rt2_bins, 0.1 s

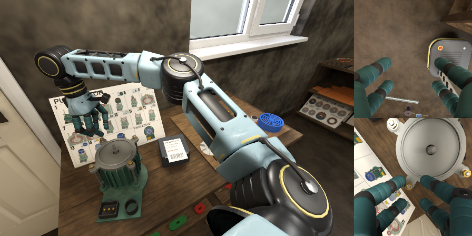R 554 -184 234, -11 -8 -99, -57 82 0, 18, tips 18 -17 131, 19 17 131, -19 17 131, -19 -17 131. L 303 401 241, 0 0 -100, 0 -100 0, 56, tips 19 36 131, 19 -36 131, -19 -37 131, -19 36 131. Base. Head -49 37. Camera 110 -64 574, 52 -60 -61, -76 -65 0

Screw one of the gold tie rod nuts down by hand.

0 130 125 127 126 128 165 214 128 128 128 128 128 128 128 128 128 128 128 128 128 128 128 128 128 128 127 128 128 128 128 128 128 128 128 128 128 128 128 128 128 128 128 128
